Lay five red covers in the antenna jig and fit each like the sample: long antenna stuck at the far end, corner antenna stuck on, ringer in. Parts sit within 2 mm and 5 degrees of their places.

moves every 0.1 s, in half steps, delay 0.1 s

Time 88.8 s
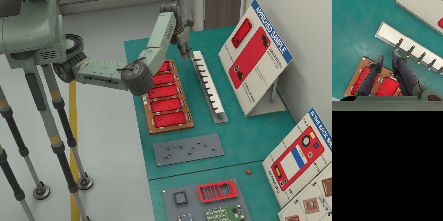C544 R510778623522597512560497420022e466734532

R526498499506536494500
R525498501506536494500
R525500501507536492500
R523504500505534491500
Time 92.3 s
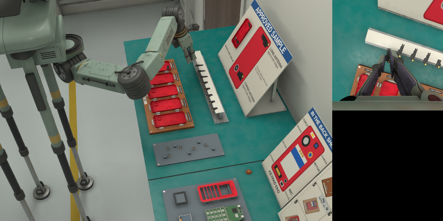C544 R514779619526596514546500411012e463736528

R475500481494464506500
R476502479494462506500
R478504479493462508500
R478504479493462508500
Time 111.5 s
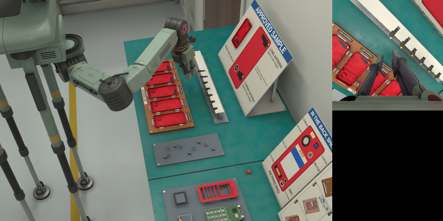C544 R512779593517598512575495434022e449735514

R520494520508536494500
R521496518508536494500
R520498520508536494500
R520500520506536494500
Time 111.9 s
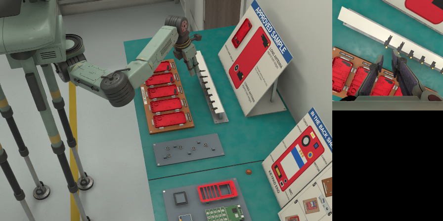C544 R516778597524596512555497416022e450732516

R523500519506536494500
R521500518506534494500
R521504518505536491500
R517508517505534491500
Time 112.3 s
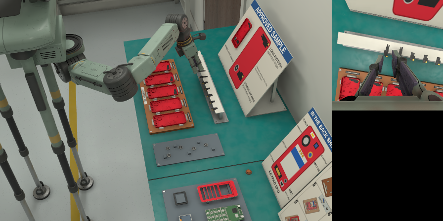C544 R521778601531595509531499405022e453729520

R511512510504522495500
R505516504501510498500
hold
hold
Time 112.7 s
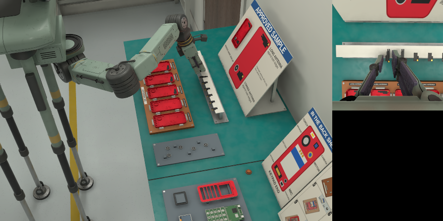C544 R523781603535594506517500401022e455728522

R499500497501500498500
hold
R500500500
hold
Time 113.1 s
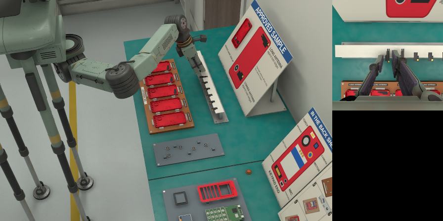C544 R523781603536593506517500401022e455728522

hold
hold
R500506500
R499512502
R499512502
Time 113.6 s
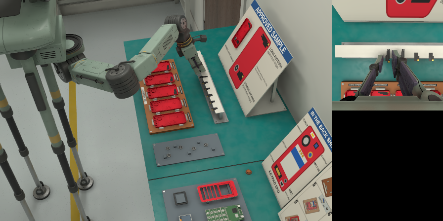C544 R523782603536593506517500401022e455728522

R499510502
hold
R500504500
R500504500499500502487
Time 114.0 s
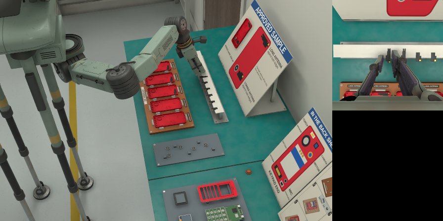C544 R523783604536593506517500401022e455729522

hold
hold
hold
hold
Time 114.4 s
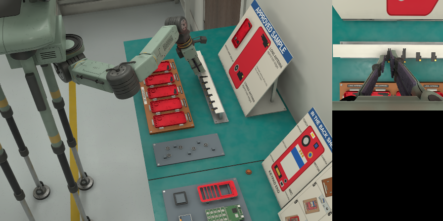C544 R523783604535593506517500401012e455729522

hold
R500502500500500500495
hold
hold
hold
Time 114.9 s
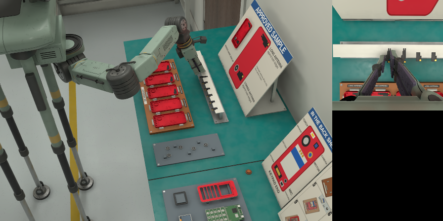C544 R523783604535593506517500401012e455729522

hold
R501490498499496502500
R498478493499490502500
R492478482499478504500
R485488469497468508500e480522472
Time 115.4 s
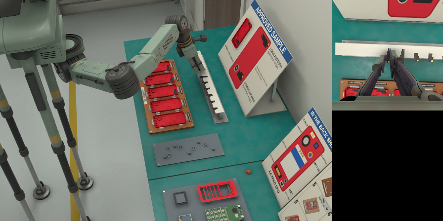C544 R522780603534594508522500403012e455728522

R482494462497462509500
R479498463497462509500
R479500463497462508500
R481500464495462507500
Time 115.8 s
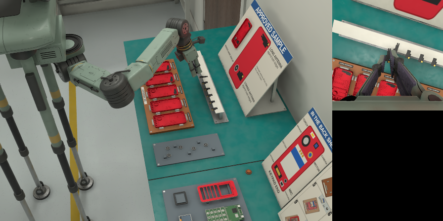C544 R519779596526596513545500411012e450733516

R482500462495462509500
R482502462493462508500
R482502462494464506500
R480502461494462506500
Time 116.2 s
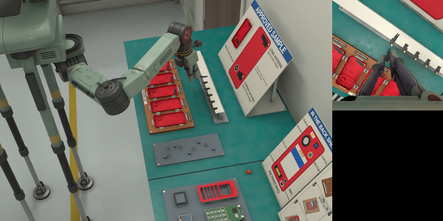C544 R514779587516597516570500429012e446737511

R479504463494462506500
R480506461492462506500
R482506462492464506500
R482504462492462506500
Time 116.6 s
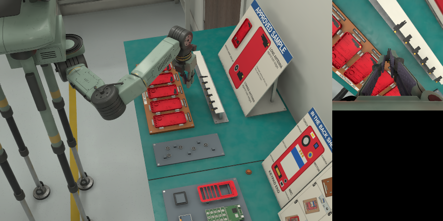C544 R510780579508599515587500451012e442739508

R482506462490462503500
R480506461490462503500
R481508464490464503500
R482508462490462503500
